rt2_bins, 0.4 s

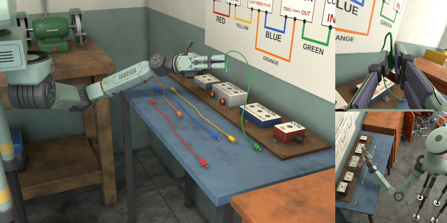R 835 -30 193, 64 -74 18, -76 -59 27, 11. Base. Camera 270 -1101 542, 30 86 -41, 94 -33 -1

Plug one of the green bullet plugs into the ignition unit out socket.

0 146 77 106 132 116 161 255 128 128 128
